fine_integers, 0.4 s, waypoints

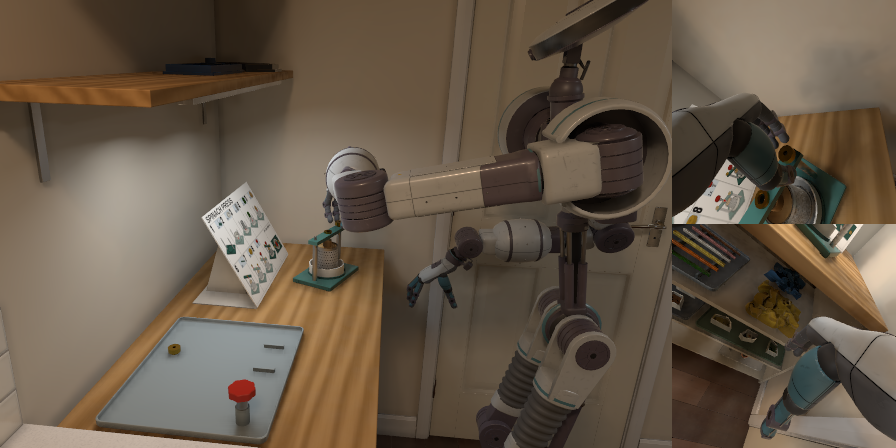R 232 -385 752, -10 -6 -99, 99 -14 -9, 119, tips 21 -14 152, 30 130 154, 6 130 155. L 565 -378 1037, 2 -5 -100, -55 84 -5, 41, tips 20 -27 153, 30 -88 154, 5 -88 154. Base. Camera 455 1233 1555, 7 -95 -31, -100 -8 3
23206,-38505,75204,-23574,-20439,1760,11900,2136,-1363,15190,2993,12962,15359,576,13029,15450,56505,-37769,103691,-8923,30018,-782,4096,2006,-2656,15293,3002,-8806,15436,518,-8778,15398,0,0,0

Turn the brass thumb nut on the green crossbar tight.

23179,-38525,75226,-23578,-20443,1739,11900,2124,-1353,15192,2996,12954,15362,572,13023,15453,56336,-38020,103773,-18797,25093,-54,4026,2152,-2752,15342,3000,-8811,15433,521,-8723,15373,-11,6,0
